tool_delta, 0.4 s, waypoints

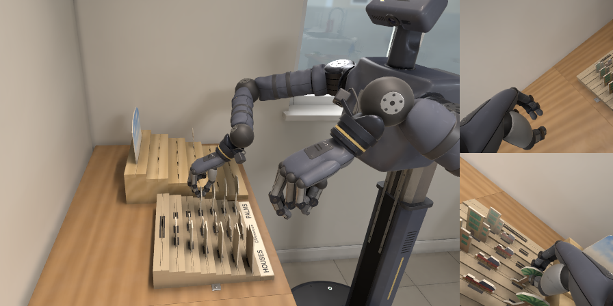R -56 610 933, -8 100 -3, -99 -8 -14, 0, tips 15 40 124, 24 54 125, 6 54 125, -10 43 56, -22 42 51. L 133 346 496, 0 100 0, 99 0 15, 19, tips 15 -30 124, 24 -64 125, 7 -64 125, -10 -40 66, -21 -39 60. Base. Camera 1549, 2 45 89, 100 -6 0

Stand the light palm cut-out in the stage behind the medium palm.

R498502473500500500511t500492500i500507500m500507500r500499502l500500502 L500500500t500500500i500501500m500500500l499500500 B500500500
